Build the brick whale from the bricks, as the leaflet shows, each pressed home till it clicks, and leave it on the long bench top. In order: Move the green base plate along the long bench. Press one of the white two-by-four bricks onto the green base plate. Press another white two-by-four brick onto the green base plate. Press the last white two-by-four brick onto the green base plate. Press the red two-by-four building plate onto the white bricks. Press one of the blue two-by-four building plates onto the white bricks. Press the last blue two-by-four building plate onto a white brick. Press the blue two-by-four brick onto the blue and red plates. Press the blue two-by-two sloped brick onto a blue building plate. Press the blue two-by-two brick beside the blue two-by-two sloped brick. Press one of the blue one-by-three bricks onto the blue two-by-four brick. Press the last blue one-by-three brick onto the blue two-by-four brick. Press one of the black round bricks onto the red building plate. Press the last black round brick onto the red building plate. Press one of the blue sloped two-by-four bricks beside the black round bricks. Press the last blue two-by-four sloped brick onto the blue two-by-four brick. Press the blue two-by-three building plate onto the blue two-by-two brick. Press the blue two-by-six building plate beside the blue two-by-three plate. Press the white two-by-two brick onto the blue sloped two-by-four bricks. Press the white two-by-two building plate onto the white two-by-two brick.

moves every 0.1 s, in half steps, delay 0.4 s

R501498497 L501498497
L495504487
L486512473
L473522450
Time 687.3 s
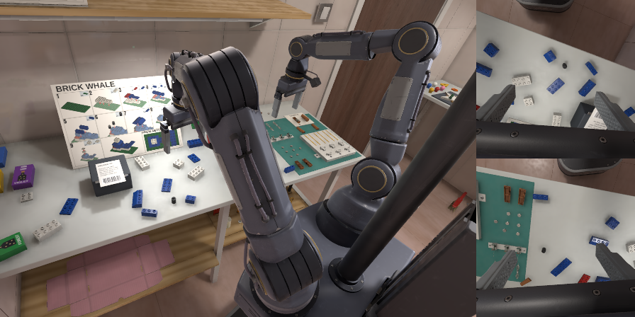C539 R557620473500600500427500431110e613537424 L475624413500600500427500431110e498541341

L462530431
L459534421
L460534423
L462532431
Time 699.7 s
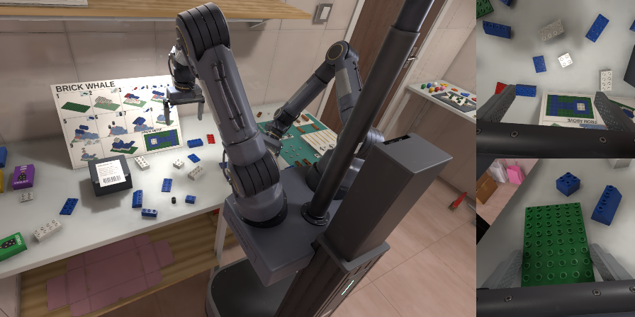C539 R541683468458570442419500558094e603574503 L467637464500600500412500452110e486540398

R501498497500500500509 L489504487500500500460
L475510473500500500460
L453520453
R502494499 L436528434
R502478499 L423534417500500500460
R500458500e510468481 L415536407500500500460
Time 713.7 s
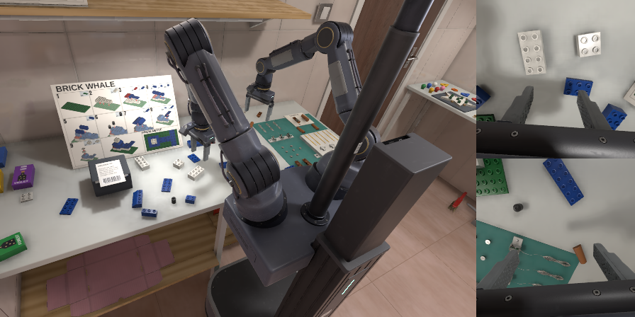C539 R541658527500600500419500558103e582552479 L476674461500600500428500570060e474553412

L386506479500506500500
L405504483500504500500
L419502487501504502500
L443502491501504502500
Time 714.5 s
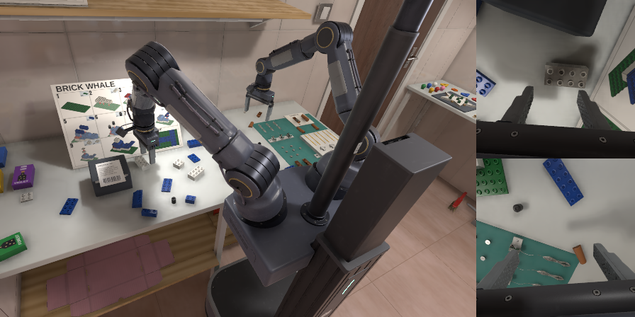C539 R541658527500600500419500558103e582552479 L430676453500600500434500576060e458564401

hold
hold
hold
hold
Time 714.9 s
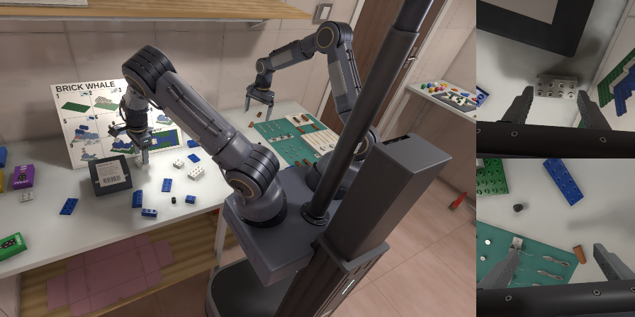C539 R541658527500600500419500558103e582552479 L428676453500600501435500576060e457566401

hold
L504498501
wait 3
L502506499
L500514500
L499518498
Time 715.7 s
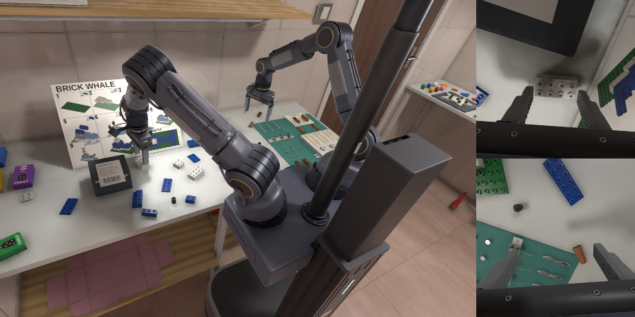C539 R541658527500600500419500558103e582552479 L429676453500600501434500576060e457566401

L502516499
L504512499
L502506499
L502502499
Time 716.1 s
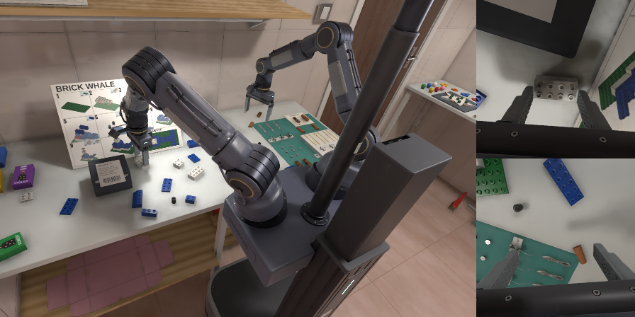C539 R541658527500600500419500558103e582552479 L428679453500600501434500576060e456567402

hold
R502500499 L502502499500500500483
hold
hold
hold
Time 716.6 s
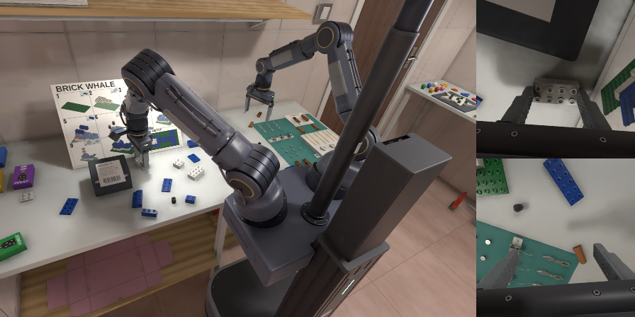C539 R541658527500600500419500558103e582552479 L428681453500600500434500576060e456568403

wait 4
L502484499
L506464498
L523448500500498500500
L546446503
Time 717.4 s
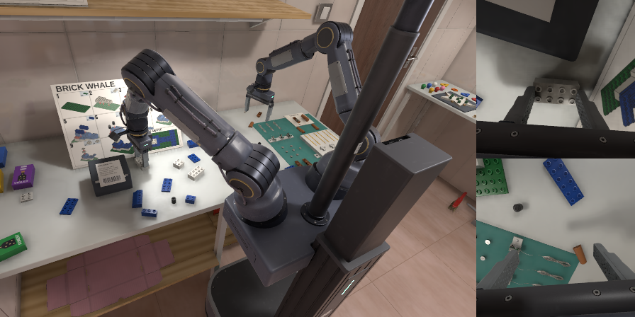C539 R541658527500600500419500558103e582553479 L428681453500600500434500576056e456568403

L581458507500496500500
L609474507500494500500e535460502
L629484511500492500500
L634488511500492500500
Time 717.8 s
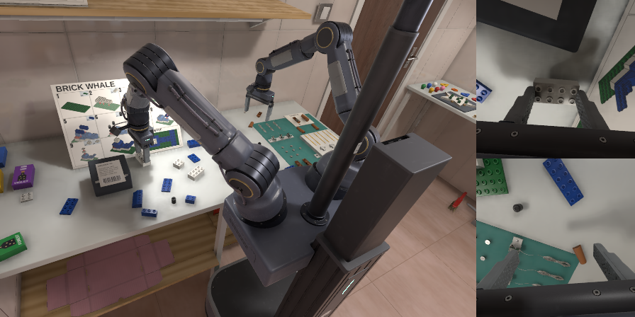C539 R541658527500600500419500558103e582553479 L433672454500600501434500575056e460562400

L636492511500492500500
L633494509499492498500
L633494509499490498500
L635492509499490498500
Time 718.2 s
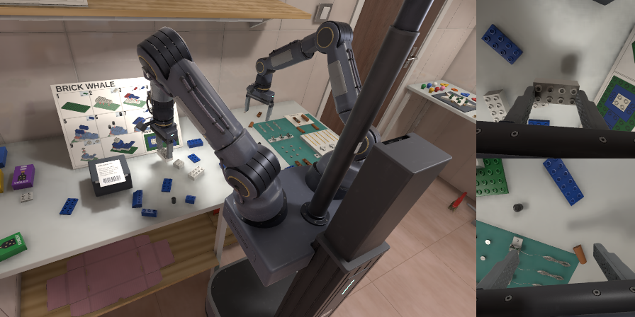C539 R541658527501600500419500558103e582552479 L461668456499600501429499571056e469553402

L636492511500492500500
L636494511500492500500
L634494511500490500500
L631492510501490497500
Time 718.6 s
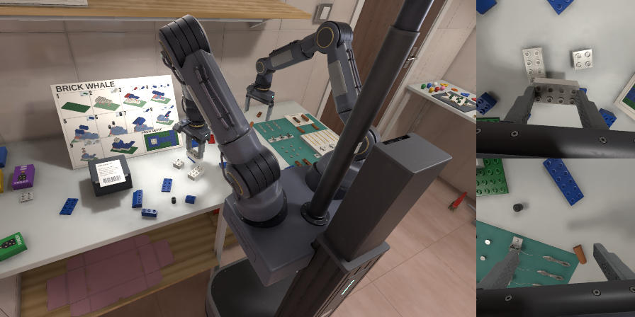C539 R541658527500600500419500558103e582552479 L485667458500600500425500567056e478548409

L629494509501492497500
L620500508499494498500
L603510508500494500500
L579520506
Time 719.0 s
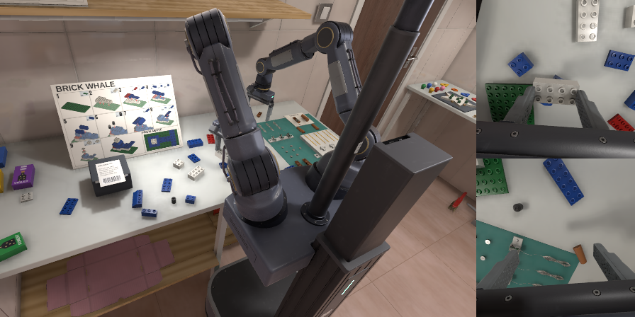C539 R541658527500600500419500558103e582552479 L513666461499600500421499562056e491545418

L546526503
L522528501
L506520498
L501510497500498500500
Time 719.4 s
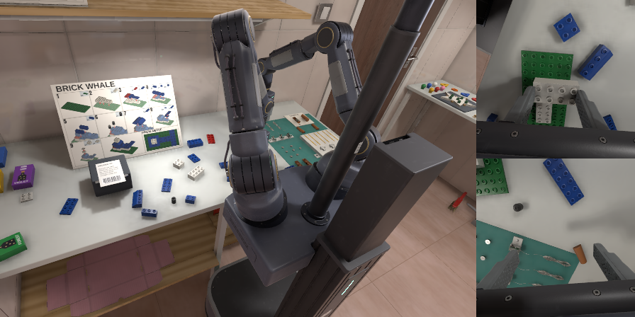C539 R541658527500600500419500558103e582552479 L535668463499600500419499559056e504546428

hold
hold
hold
hold
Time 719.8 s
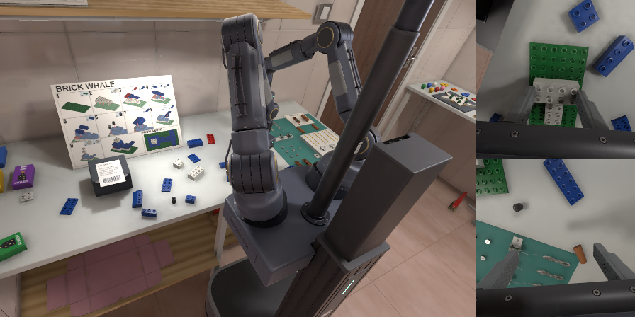C539 R541658527500600500419500558103e582552479 L538672463500600500418500558056e508548432

hold
L497500499
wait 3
L501504497
L501512497500502500500
L499516498
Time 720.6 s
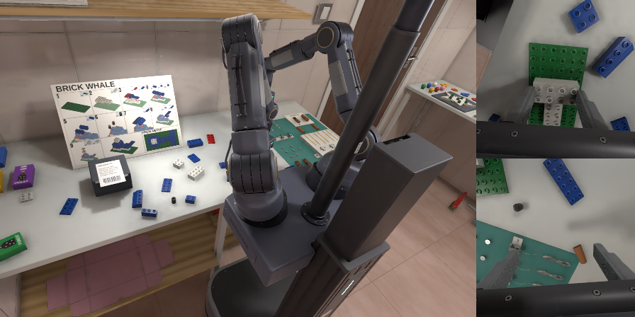C539 R541658527500600500419500558103e582552479 L537672463500600500418500558056e507548432

L499516498
L499516498
L502514499
L502512499
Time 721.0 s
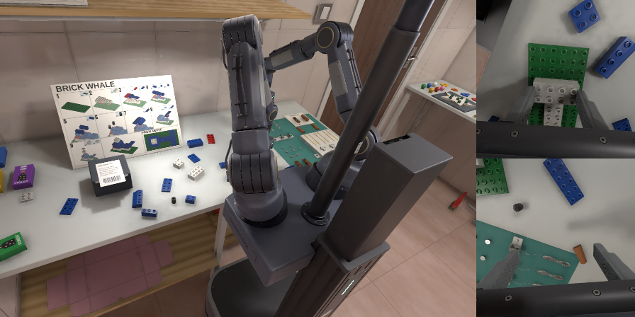C539 R541658527500600500419500558103e582552479 L537674463500600500419500559056e508549434

L502510499
L499508498
L499510498
L501514497
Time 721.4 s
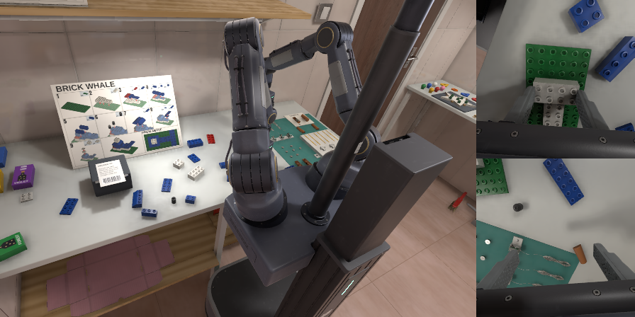C539 R541658527500600500419500558103e582552479 L537678463500600500419500559056e509551436

L501516497
L499518498
L499518498
L499522498
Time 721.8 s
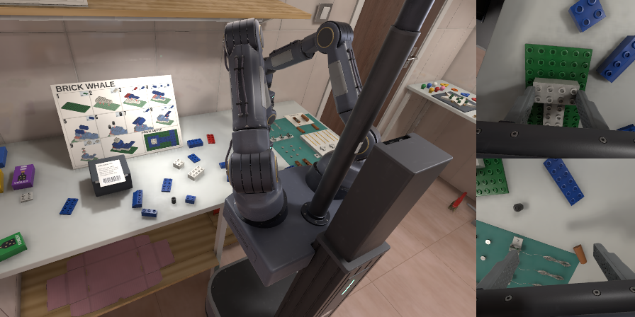C539 R541658527500600500419500558103e582552479 L537678463501600500419500559056e509552437

L499524498
L499526496
hold
hold
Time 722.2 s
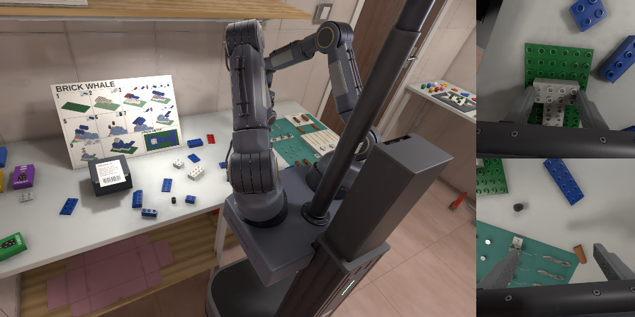C539 R541658527500600500419500558103e582553479 L537679463500600500419500559056e510552437

L499512498500498500510e498508507
L499500498500498500509
L499496498
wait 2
L501492497500502500500
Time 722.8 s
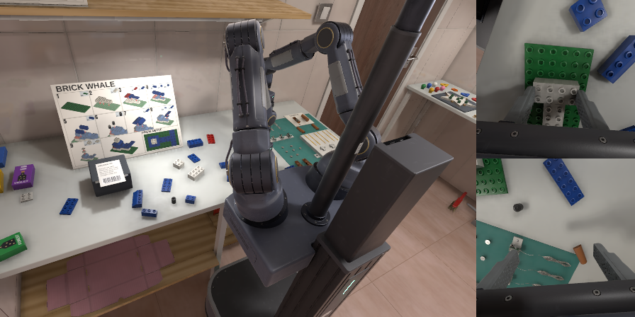C539 R541658527500600500419500558103e582553479 L537679463500600500419500559056e509552437

L497478497500508500500
L488466496500514500495
L466464489500526500500
L447472483500538500500
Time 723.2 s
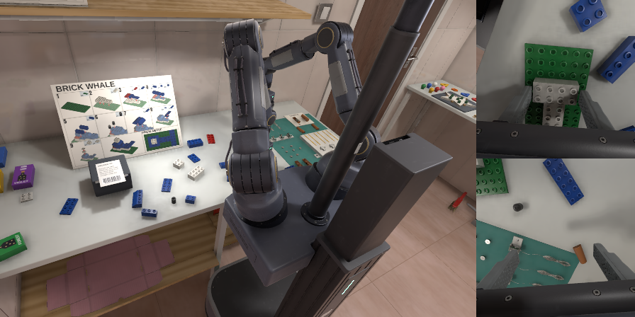C539 R541658527500600500419500558103e582553479 L537679463500600500419500558065e509552436

L431486478500552500500
L424498477500558500500
L426506478500560500500
L426508478500562500500
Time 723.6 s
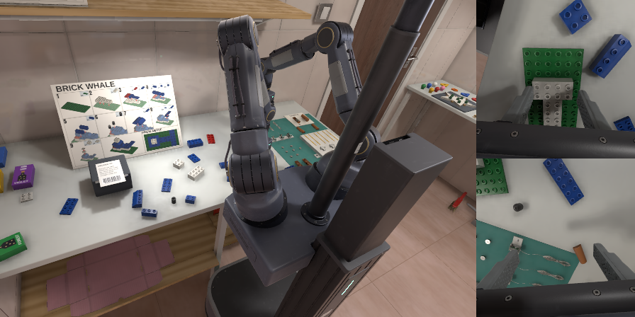C539 R541658527500600500419500558103e582553479 L533672462500600500428500569060e500549429

L429508479501564502500
L431508478501562502500
L431508478500562500500
L429508479500562500500
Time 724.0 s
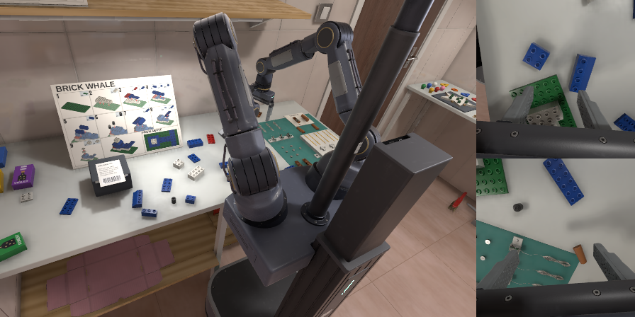C539 R541658527500600500419500558103e582553479 L517672458500600500463500593060e486550422

L426508478500560500500
L426508478501556502500
L434506481501548502500
L443506484500538500500
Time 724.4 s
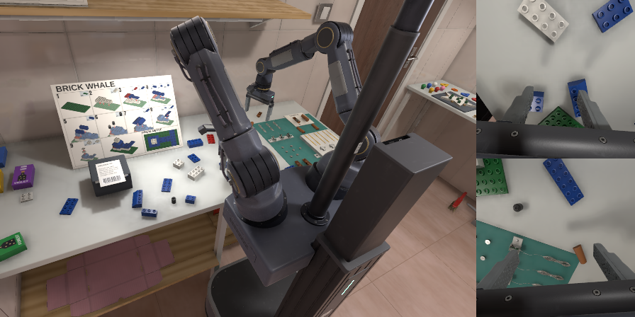C539 R541658527500600500419500558103e582553479 L500674453500600500512500599060e476552414

L457504488500526500500
L469502490501518502500
L485500495
L495500498500502500500
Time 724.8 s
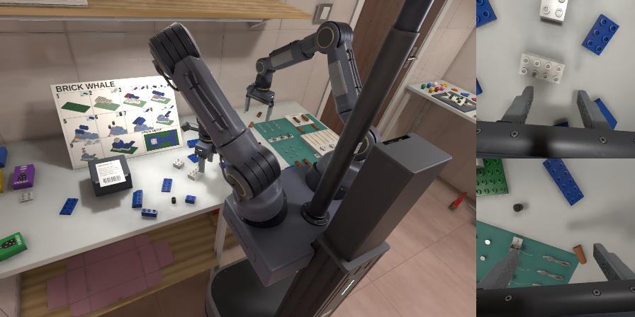C539 R541658527500600500419500558103e582553479 L486676449500600500545500589060e468555405

hold
hold
hold
hold
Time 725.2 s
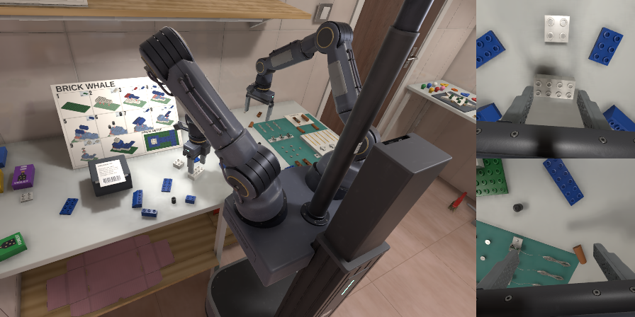C539 R541658527500600500419500558103e582553479 L481676448500600500552500585060e466555403

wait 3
L503508497
L502514495
L501518496
L501516497
L502512499
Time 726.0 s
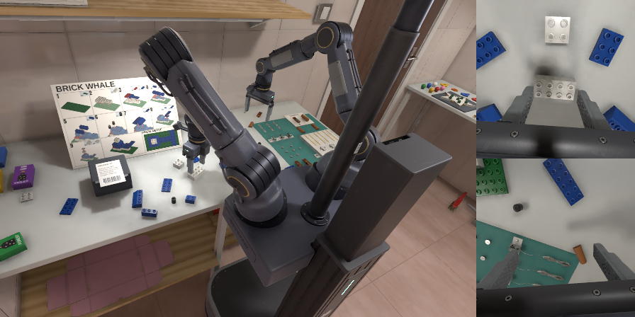C539 R541658527500600500419500558103e582553479 L481677448500600500552500585060e466556403

L502508499
hold
hold
L501502497500500500483
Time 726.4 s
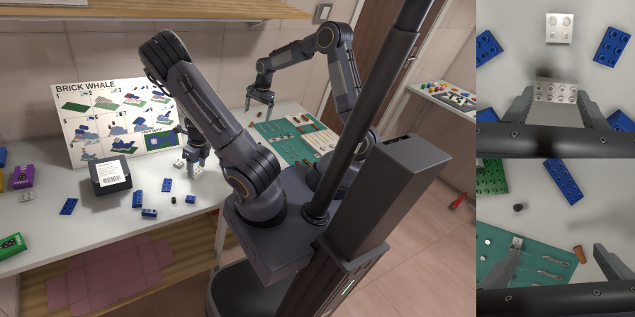C539 R541658527500600500419500558103e582553479 L482680447500600500552500585060e465558405

hold
hold
hold
hold
hold
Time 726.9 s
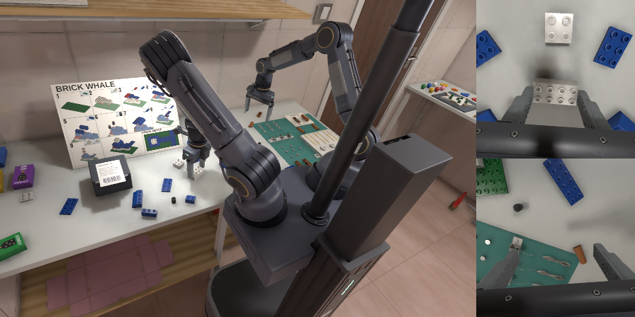C539 R541658527500600500419500558103e582553479 L482681447500600500553500585060e465558406

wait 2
L502486499
L504466499500498500500
L515448501500486500500
L530442502500470500500
L554450508500454500500
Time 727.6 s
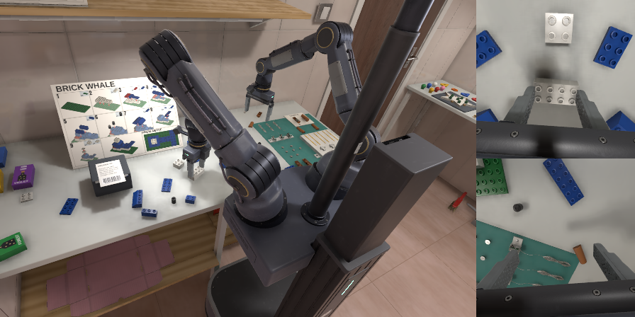C539 R541658527500600500419500558103e582553479 L482680447500600500552500585056e466557405

L572466512500442500500
L584480514500434500500
L581490513500434500500
L579494512500434500500
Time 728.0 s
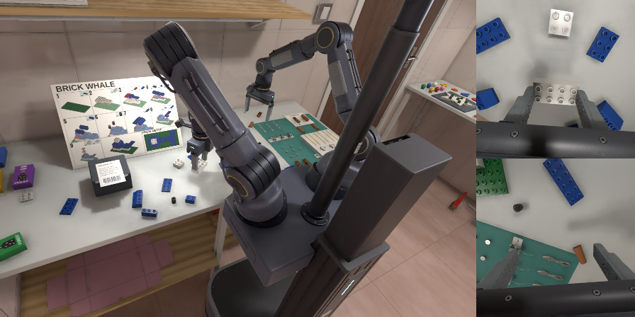C539 R541658527500600500419500558103e582553479 L489669449500600500530500596056e471550401

L574496511500434500500
L576494511500432500500
L577494513500432500500
L579496512502434499500
